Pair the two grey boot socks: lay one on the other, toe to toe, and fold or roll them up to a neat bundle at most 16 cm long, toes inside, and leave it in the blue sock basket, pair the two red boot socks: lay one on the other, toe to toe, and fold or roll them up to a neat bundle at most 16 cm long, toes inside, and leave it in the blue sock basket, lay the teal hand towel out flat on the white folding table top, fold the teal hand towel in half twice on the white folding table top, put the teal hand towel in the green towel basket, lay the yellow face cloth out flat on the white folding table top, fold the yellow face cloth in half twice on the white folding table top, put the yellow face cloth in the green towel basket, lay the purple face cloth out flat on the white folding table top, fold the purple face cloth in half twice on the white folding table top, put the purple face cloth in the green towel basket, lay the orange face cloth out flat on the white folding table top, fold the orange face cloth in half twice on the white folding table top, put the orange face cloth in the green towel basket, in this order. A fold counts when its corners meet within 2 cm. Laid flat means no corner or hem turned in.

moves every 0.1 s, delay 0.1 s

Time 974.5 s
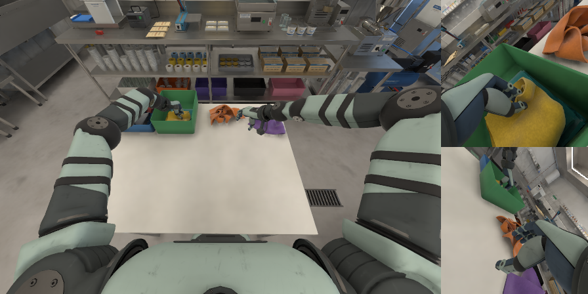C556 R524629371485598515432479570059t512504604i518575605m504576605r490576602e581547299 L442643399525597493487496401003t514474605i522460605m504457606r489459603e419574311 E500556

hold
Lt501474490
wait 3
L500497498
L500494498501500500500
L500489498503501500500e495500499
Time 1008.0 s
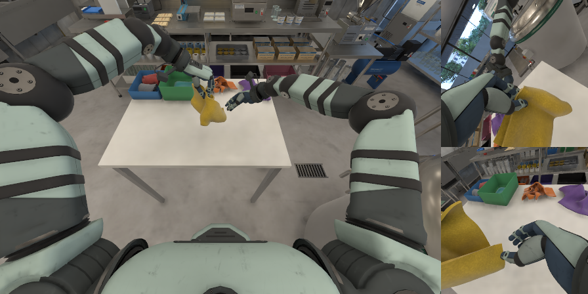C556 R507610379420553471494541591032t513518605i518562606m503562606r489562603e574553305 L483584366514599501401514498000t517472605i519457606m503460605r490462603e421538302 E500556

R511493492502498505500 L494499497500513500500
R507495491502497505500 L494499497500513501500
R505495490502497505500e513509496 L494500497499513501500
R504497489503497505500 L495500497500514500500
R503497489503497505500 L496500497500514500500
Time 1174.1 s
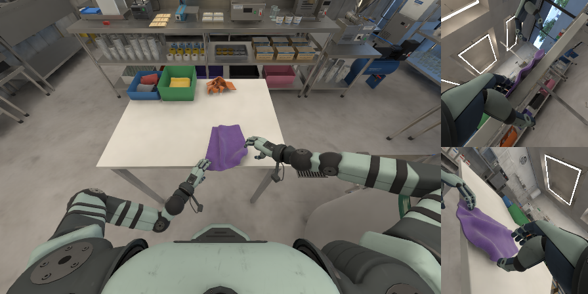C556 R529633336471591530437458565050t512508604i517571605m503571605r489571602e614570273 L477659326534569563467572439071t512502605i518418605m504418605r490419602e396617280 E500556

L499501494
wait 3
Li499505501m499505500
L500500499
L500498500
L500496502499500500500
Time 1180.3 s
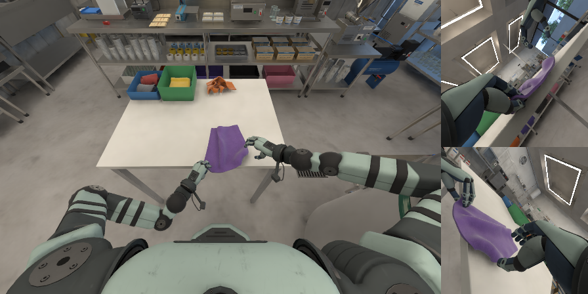C556 R529633336470591530437458565049t512509604i517570605m503570605r489570602e614570272 L481651328536567565468574441000t512469605i519459605m506458607r490461603e396616282 E500556

R508493501502500502500t500505500i500495500m500495500r500495500 L498470504496500502500
R509491502503500503500t500504500i500495500m500495500r500495500 L498463507495499503500e488478507
R511489504504500504500i500498500m500499500 L498460510494498503500
R512486507504500504500t501515497i500491498m500496499 L498457513494497503500
R512484509505500504500t500501500i500499500m500499500 L498457517495496502500
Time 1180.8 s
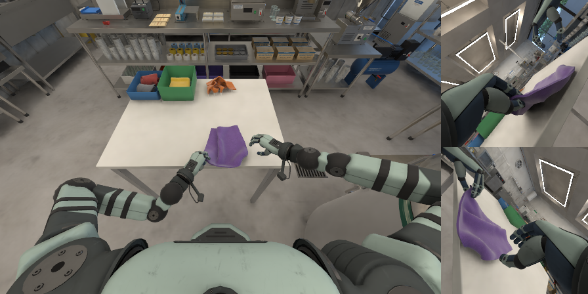C556 R533629337466588534439452563034t512516604i517563605m503563605r489563603e617570267 L480635331532573560466568435000t512469605i519459605m506458607r490461602e392606286 E500556

R509486509504500504500t501508498i500494499m500496499 L498465516495496502500t503479492
R506489507503500503500t500493501i500503501m500500501 L499473513496497502500
R505490507503500503500 L499477511496498502500
R504491506503500503500 L500480510496498502500
R502492505503500503500 L499484509497498502500e501445506
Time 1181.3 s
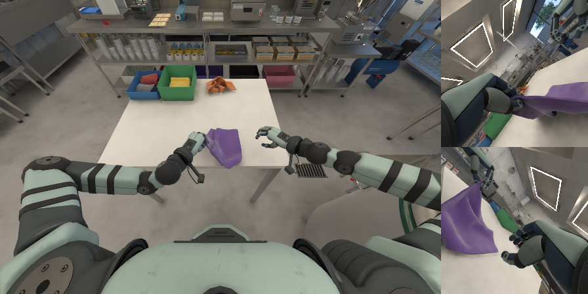C556 R538622342461583540442444560029t513520604i517560605m503561605r489562603e618571263 L479618339526579556468561428000t512469605i519459605m506458607r490461602e388585291 E500556

R502493504503500502500 L498486509497497501500e509445507
R501494504503500502500 L497487509496497501500
R500494504501502504500 L496484511496496502500
R499493505499505507500 L496480514496495502500
R498493505498508510500 L496477515496494502500
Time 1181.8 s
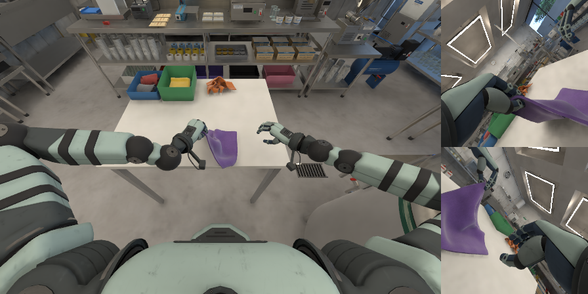C556 R539619345457579543446439558032t513517604i517562605m503562605r489562603e618571263 L479609345521582553470557424000t511469605i519459605m506458607r490461602e393559295 E500556

R497493505497509511500 L496478515495493501500
R496493504496509511500 L497478515496493501500
R496494504496509511500 L497480514496493501500
R496494504496510511500 L498480513497493501500
R495494504496510511500e497507507 L498481513497494501500
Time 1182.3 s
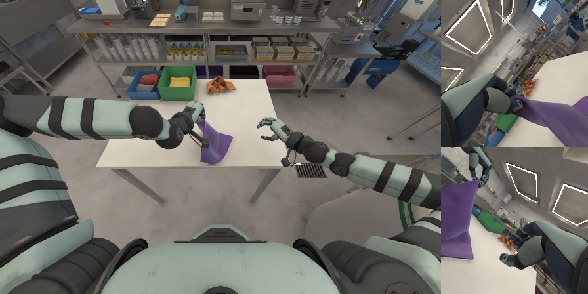C556 R537615348449573546468434568032t513517604i517562605m503562605r489562603e617572265 L478598354514586549478552417000t511469605i519459605m506458607r490461602e404543297 E500556

R495494504496510511500e497507507 L499482512497494501500
R495496504496510511500e495503510 L498482512497494501500
R495495505496510511500 L499483512497494501500
R495496504496509511500 L498484512497494500500
R495496504496509511500 L498484511497494500500
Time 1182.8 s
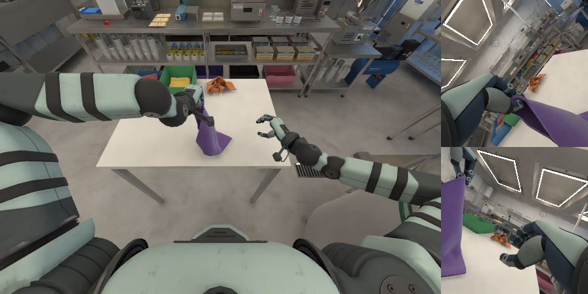C556 R535613351444565551495436577032t513517604i517562605m503562605r489562603e616574269 L477588361508589546487546412000t511469605i519459605m506458607r490461602e411535296 E500556

R494497504496510511500 L499484510497494501500
R494497504496510511500 L499485510497494501500
R494499504496510511500 L499486510497494501500
R493499504496509512500 L498485509497494500500
R493500504497508513500 L498485509498493500500
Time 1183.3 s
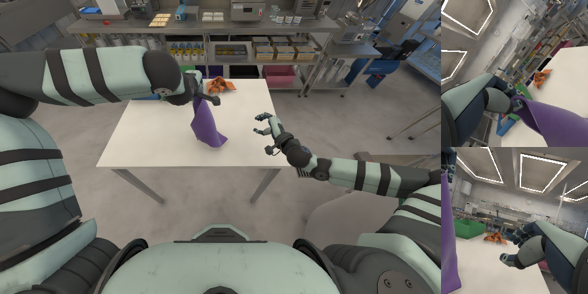C556 R532611354441558557522443580032t513517604i517562605m503562605r489562603e612576276 L477581367502591541496541409000t511469605i519459605m506458607r490461602e418531296 E500556

R493500504497507513500 L498486508498492500500e520487496
R492501504497507513500 L498487508497492500500e523484493
R490501504497506513500 L499486508497491499500e523487495
R489502503497506513500 L498486508498491499500e523491498
R488501503497506514500 L497487508498491500500e523492498
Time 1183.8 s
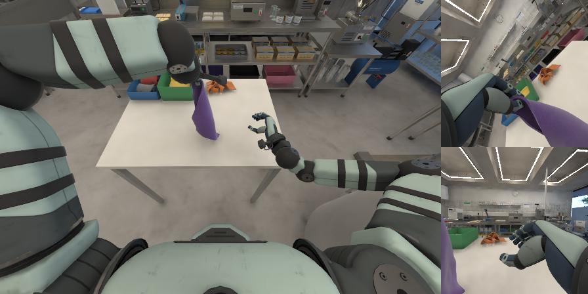C556 R528611357436546562544456578032t513517604i517562605m503562605r489562603e607581284 L476573372497593536510536407000t511469605i519459605m506458607r490461602e428524294 E500556

R487502503497506514500 L498488508497491500500e524494498
R486502503497506514500 L499488507497491499500e525496498
R486503502498507513500 L498488507498491499500e524498499
R485504502497507513500 L498488507498491500500e525499499
R484504502497506513500 L498489506498492500500e526501500
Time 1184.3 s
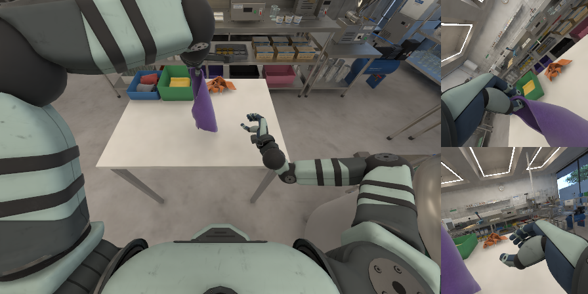C556 R522612359433533567562474574032t513517604i517562605m503562605r489562603e597589292 L475567376493595530525531408000t511469605i519460605m506458607r490461602e440521292 E500556

R485504502497506513500 L498490505498492500500e525502500
R486504501498505512500e478524507 L498491504498492499500e524504501
R488503500498504510500e483524502 L499493502498494499500e521504500
R492503499499503506500e488519500 L499495501499496500500e516503500
R495500499500502503500e493511499 L499496500500498500500e510502500
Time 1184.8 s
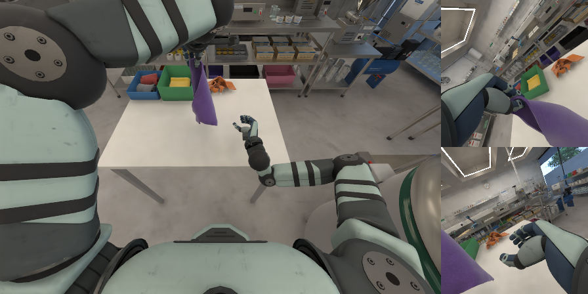C556 R515615361434522572573493569032t513517604i517562605m503562605r489562603e586599297 L475563379490596525538527411000t511469605i519460605m506458607r490461602e452521291 E500556

hold
hold
hold
hold
hold
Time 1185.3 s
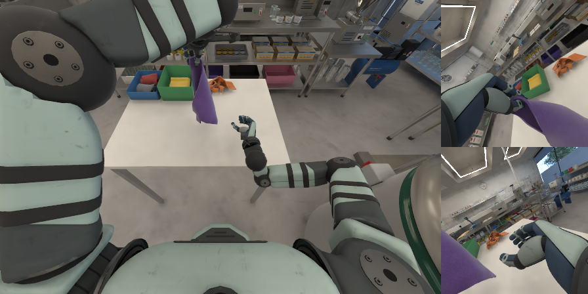C556 R514615361435520573574495567032t513517604i517562605m503562605r489562603e584602297 L475562380490596524540526412000t511469605i519460605m506458607r490461602e454521291 E500556

L498500498
hold
hold
hold
hold
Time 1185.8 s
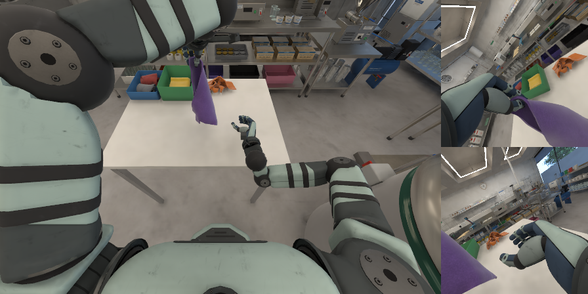C556 R514615361435520573574495567032t513517604i517562605m503562605r489562603e584602297 L475562380490596524540526412000t511469605i519460605m506458607r490461602e454521291 E500556

hold
hold
hold
hold
hold
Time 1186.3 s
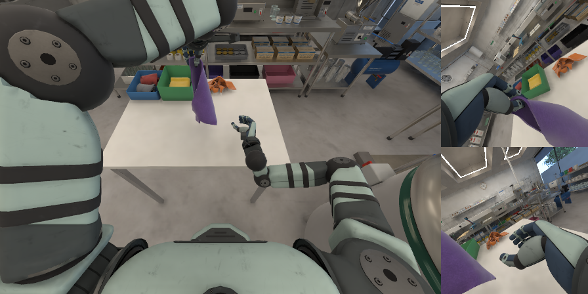C556 R514615361435520573574495567032t513517604i517562605m503562605r489562603e584602297 L475562380490596524540526412000t511469605i519460605m506458607r490461602e454521291 E500556

hold
hold
hold
hold
hold
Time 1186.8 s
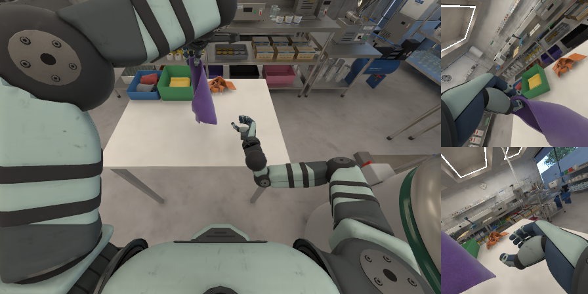C556 R514615361435520573574495567032t513517604i517562605m503562605r489562603e584602297 L475562380490596524540526412000t511469605i519460605m506458607r490461602e454521291 E500556

hold
hold
hold
hold
hold
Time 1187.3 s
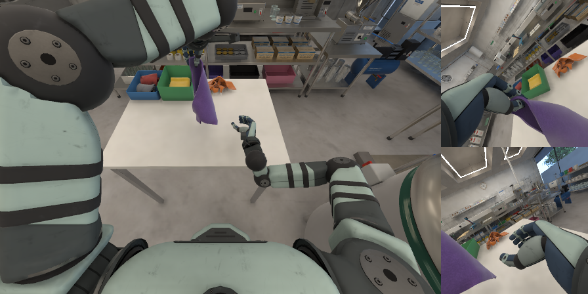C556 R514615361435520573574495567032t513517604i517562605m503562605r489562603e584602297 L475562380490596524540526412000t511469605i519460605m506458607r490461602e454521291 E500556

hold
L499499498500502500500
L498499498500504500500
L497499498500508500500e488493495
L498500498500512500500
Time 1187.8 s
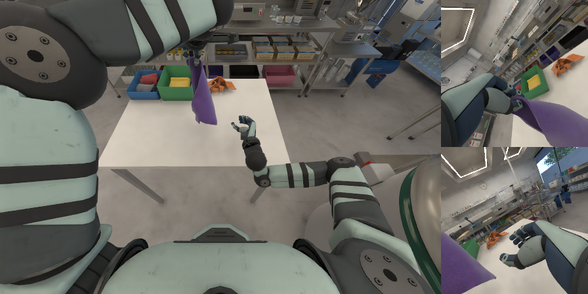C556 R514615361435520573574495567032t513517604i517562605m503562605r489562603e584602297 L474562379490596525536526411000t511469605i519460605m506458607r490461602e452521291 E500556

L498500497499516500500
L498500496499518499500
L498500497500519499500
L498500497500519500500
R499499498 L499500496500519500500
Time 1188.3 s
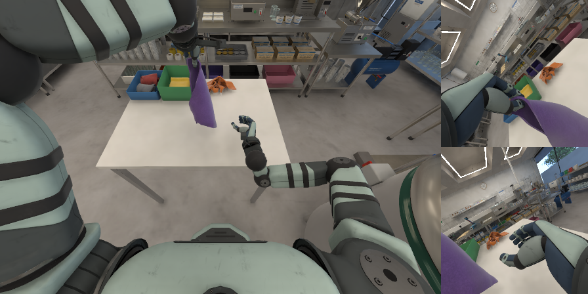C556 R514615361435520573574495567032t513517604i517562605m503562605r489562603e585602297 L474562379498597526507526404000t511469605i519460605m506458607r490461602e438517288 E500556

L499500496500518500500
L499500496500518500500
L498500496500519500500
L498501496500519500500
L498501496500519500500
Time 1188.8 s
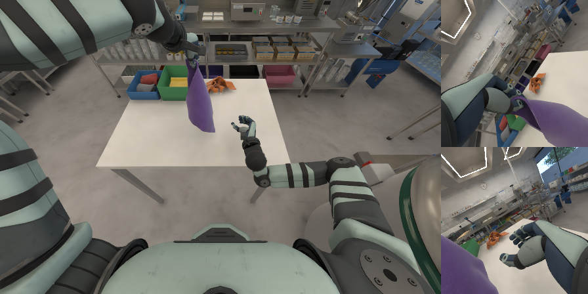C556 R514615361435520573574495567032t513517604i517562605m503562605r489562603e584602297 L474563377506597525474526407000t511470605i519460605m506458607r490461602e424518286 E500556

L499501496501518501500
L499500495501518501500
L499500495502519502500
L499501495502518502500
L499502495502518502500
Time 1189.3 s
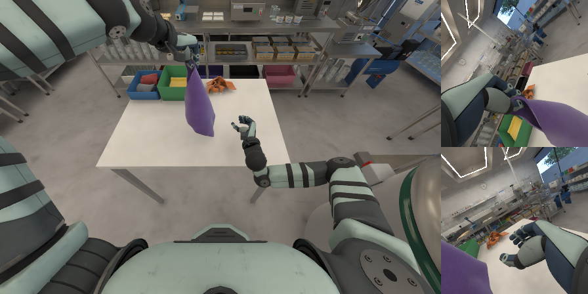C556 R514615361435520573574495567032t513517604i517562605m503562605r489562603e585602297 L474563376512596525444527422000t511470605i519460605m506458607r490461602e415522286 E500556

L499501495502518502500
L500501494502519502500
L500501494502518502500
L499501494502518502500
L499500495502519502500
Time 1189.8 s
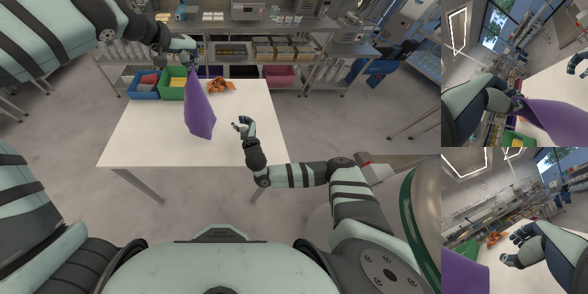C556 R514615361435520573574495567032t513517604i517562605m503562605r489562603e585602297 L474565373516596524421527445000t512469605i519460605m506458607r490461602e411525287 E500556

L499500495502519502500
L500501495502518501500
L500500495503518501500
L500500496503518500500
L500500496503519500500
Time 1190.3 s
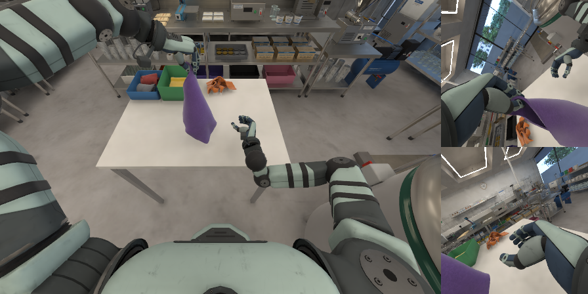C556 R514615361435520573574495567032t513517604i517562605m503562605r489562603e585602297 L473565371521595522406526476000t512469605i519459605m506458607r490461602e411529290 E500556

L500501496503519500500
L500501496503518500500
L499500496503518499500
L499500495503518499500
L500500496503518500500
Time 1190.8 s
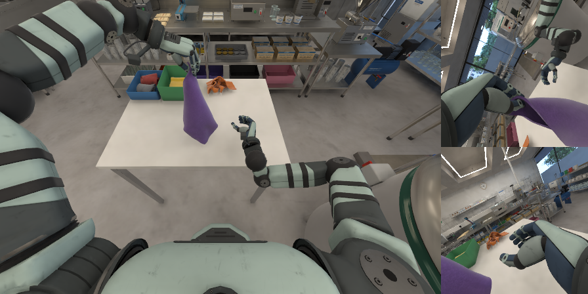C556 R514615361435520573574495567032t513517604i517562605m503562605r489562603e585602297 L473566370529594519404527510000t512469605i519459605m506458607r490461602e414533296 E500556

L500500496503518500500
L501500496502518500500
L500500497502516500500
L500500497502514500500
L500500497502510500500
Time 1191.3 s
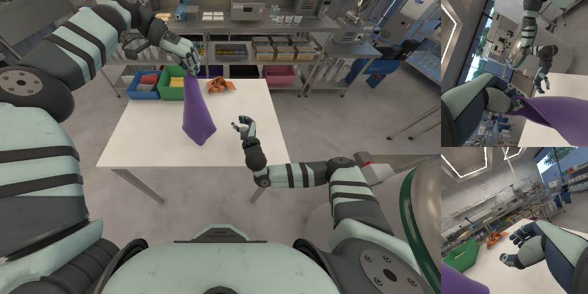C556 R514615361435520573574495567032t513517604i517562605m503562605r489562603e584602297 L473566369534593514412526541000t512469605i519459605m506458607r490461602e420540302 E500556

L500499497501506500500
L500499497
L500499498500501500500
L500500498
hold
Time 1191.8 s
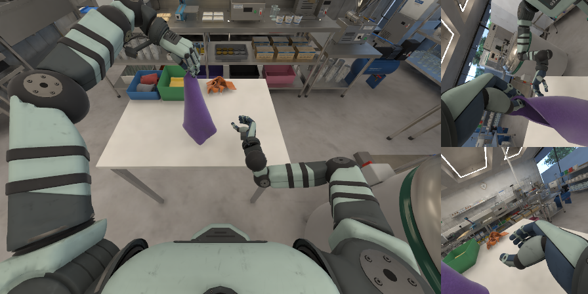C556 R514615361435520573574495567032t513517604i517562605m503562605r489562603e585602297 L473566368535593512416525548000t512469605i519459605m506458607r490461602e424542305 E500556

hold
hold
L501499498
hold
L501499497
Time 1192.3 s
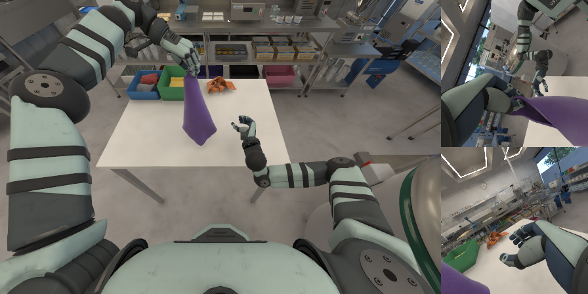C556 R514615361435520573574495567032t513517604i517562605m503562605r489562603e585602297 L474566368535593512416525548000t512469605i519459605m506458607r490461602e424543305 E500556

hold
hold
hold
hold
hold
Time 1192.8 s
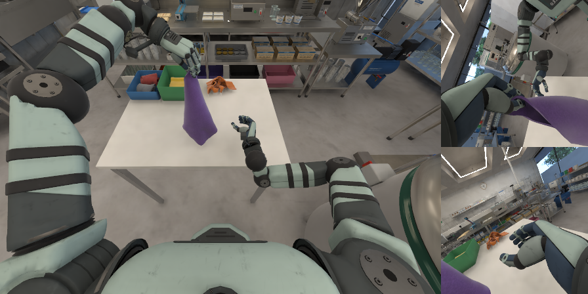C556 R514615361435520573574495567032t513517604i517562605m503562605r489562603e585602297 L474566368535593512416525548000t512469605i519459605m506458607r490461602e424542305 E500556

hold
hold
hold
hold
hold
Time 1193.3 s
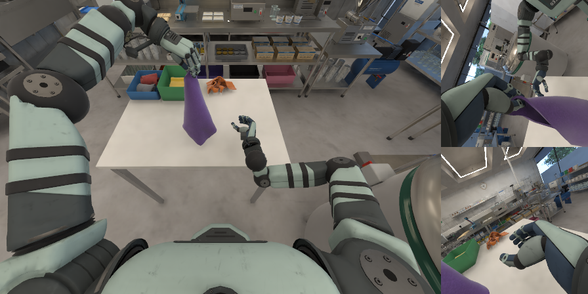C556 R514615361435520573574495567032t513517604i517562605m503562605r489562603e585602297 L474566368535593512416525548000t512469605i519459605m506458607r490461602e424542305 E500556

hold
hold
hold
hold
hold
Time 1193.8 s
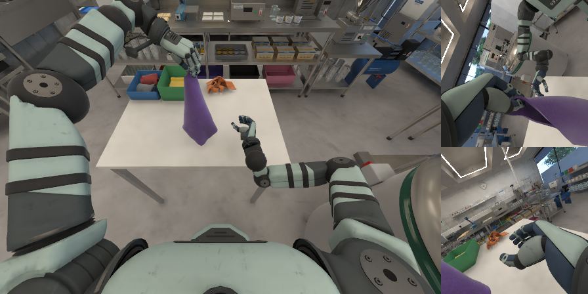C556 R514615361435520573574495567032t513517604i517562605m503562605r489562603e585602297 L474566368535593512416525548000t512469605i519459605m506458607r490461602e424542305 E500556

hold
hold
hold
hold
hold
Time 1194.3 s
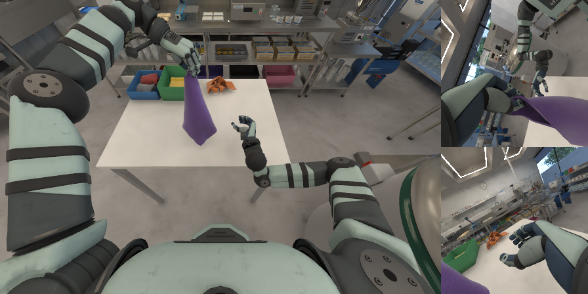C556 R514615361435520573574495567032t513517604i517562605m503562605r489562603e585602297 L474566368535593512416525548000t512469605i519459605m506458607r490461602e424542305 E500556

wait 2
L500500498500498500500
L500500498500495500500
L500499498499491501500
L500499498499487501500
L500499498498484501500
L499499499498482501500
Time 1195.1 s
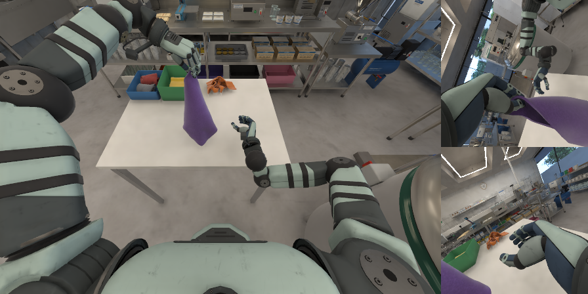C556 R514615361435520573574495567032t513517604i517562605m503562605r489562603e585602297 L474566368532593515411525537000t512469605i519459605m506458607r490461602e420539302 E500556

L500499499498481501500
L501499499497481501500
L501499499497481501500
L501499499498481501500e492492490
L500499499498481501500
